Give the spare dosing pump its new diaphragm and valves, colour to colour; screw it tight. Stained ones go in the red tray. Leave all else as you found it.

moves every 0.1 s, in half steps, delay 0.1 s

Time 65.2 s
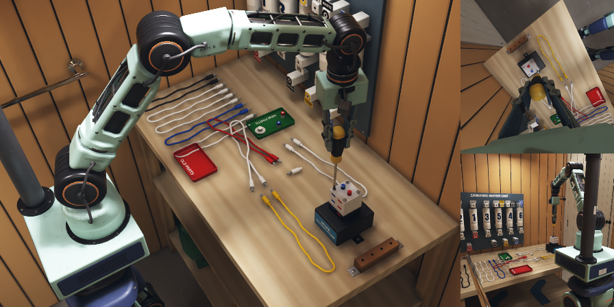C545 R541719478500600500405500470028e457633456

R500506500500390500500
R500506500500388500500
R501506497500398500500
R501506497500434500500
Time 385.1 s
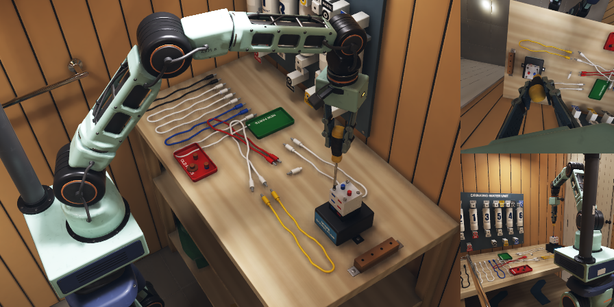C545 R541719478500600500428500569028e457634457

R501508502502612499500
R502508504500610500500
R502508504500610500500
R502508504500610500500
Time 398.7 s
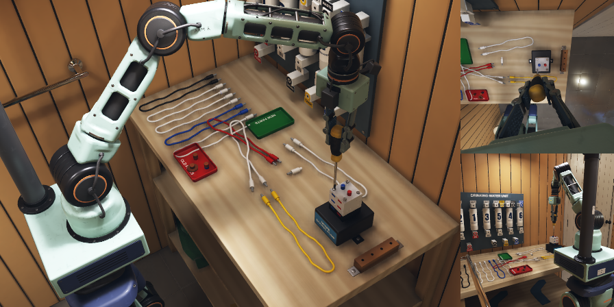C545 R541718478500600500579500439028e454636474

R501498497499394498500
R500500500499390498500
R498500501500388500500
R500500500500390500500
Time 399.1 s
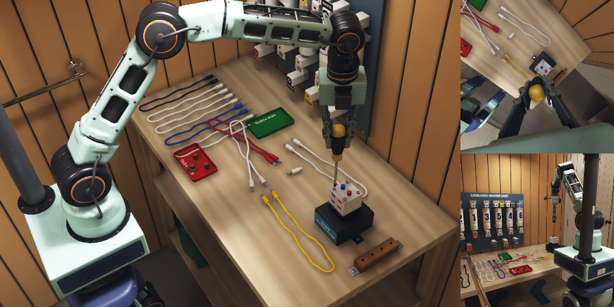C545 R541718478500600500600500506028e454635470

R502500499500392500500
R502500499500390500500
R500498500502390499500
R500498500502390499500
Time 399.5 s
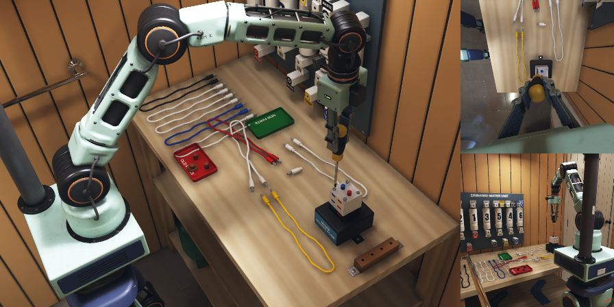C545 R542718477500600500554500584028e455634464

R499498498500388500500
R499500498500388500500
R500500500500390500500
R500500500500392500500
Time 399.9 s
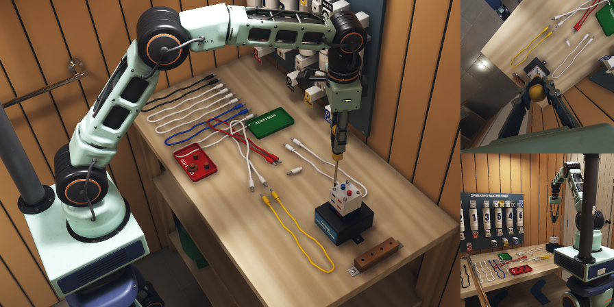C545 R542718477500600500484500599028e456633461

R501500502500390500500
R500500500499388498500
R500500500499390498500
R500500500500392500500
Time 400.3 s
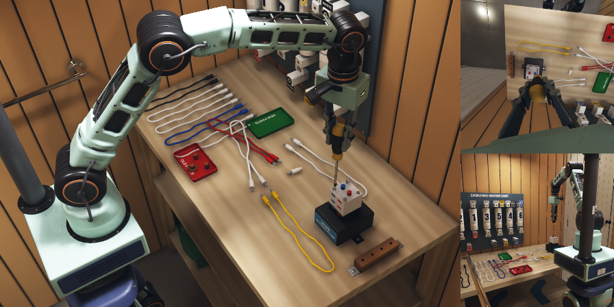C545 R542718477500600500416500554028e457633457

R500502500500392500500
R500502500500388500500
R498500501500388500500
R500502500500398500500
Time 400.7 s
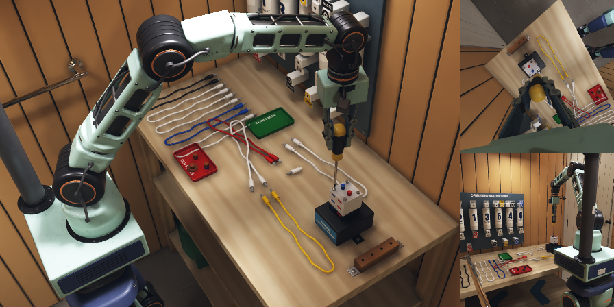C545 R542718478500600500407500464028e458634452

R500512500500438500500
R500516500500486500500
R500512500500542500500
R500508500500588500500
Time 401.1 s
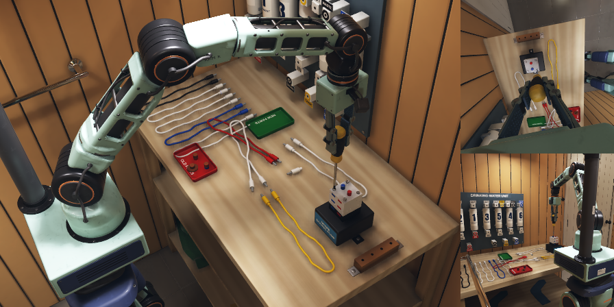C545 R542720477500600500413500451028e459634451

R501508502500608500500
R501508502500614500500
R501508502500614500500
R501508502500614500500
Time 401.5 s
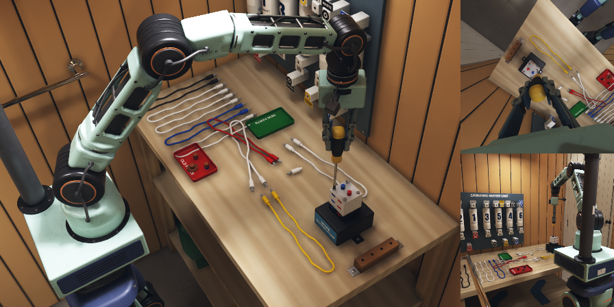C545 R541720477500600500405500531028e458634455

R501506502500612500500
R501506502500610500500
R501506502502612499500
R503506501502614499500
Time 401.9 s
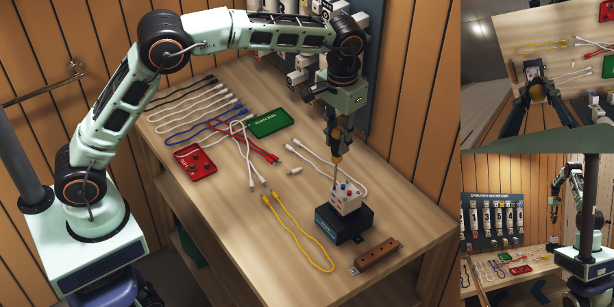C545 R541720477500600500459500591028e457633460

R503506501500612500500
R503506503500612500500
R501506502500614500500
R501506502499614498500
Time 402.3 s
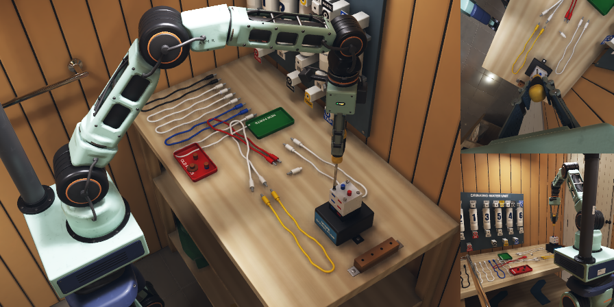C545 R541720477499600500540500592028e456634464

R501506502499612498500
R503506501500614500500
R503506501500612500500
R503506501500614500500
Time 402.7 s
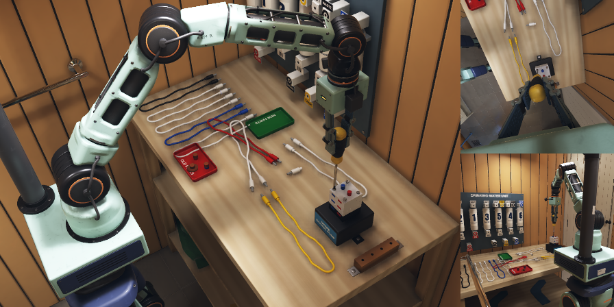C545 R541720477499600500595501532028e456635469

R501506502499614498500
R501506502499612498500
R501506502500612500500
R503506501500604500500
